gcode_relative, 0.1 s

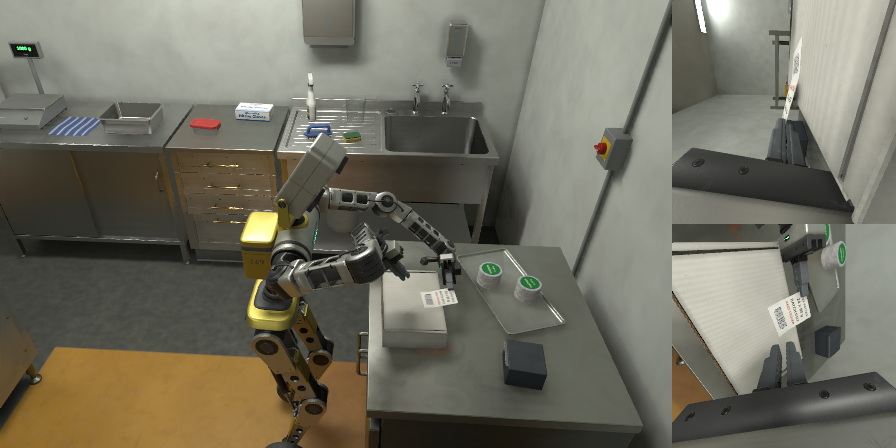R 412 -56 188, 67 -4 -74, 74 1 67, 8. L 579 -4 95, 0 -100 -3, 20 3 -98, 0. Base. Camera 301 -1320 1308, -7 81 -59, 100 9 0

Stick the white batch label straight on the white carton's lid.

T1 G91 G1 X9.4 Y1.2 Z-16.2 A0.7 B-0.1 C0.9 S9.2
T2 G91 G1 X-3.0 Y0.0 Z6.3 A0.5 B-5.7 C0.0 S0.0
